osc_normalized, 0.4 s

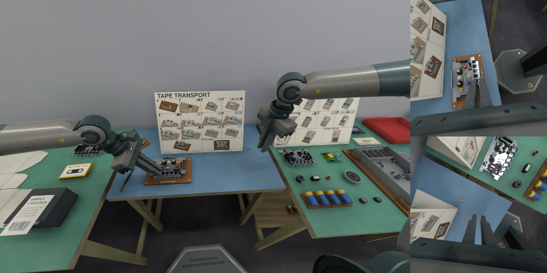R 495 -272 125, -2 3 -100, -95 -30 1, 13. L 444 164 73, 0 -47 -88, -100 0 0, 7. Base. Camera 136 -5 558, 71 -5 -70, -7 -100 0

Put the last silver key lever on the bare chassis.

[0.437, 0.021, -0.209, 0.316, 0.096, 0.004, 0.79, 0.055, 0.591, 0.215, 0.212, 0.044, 0.611, 0.84, 0.000, 0.000, 0.000]
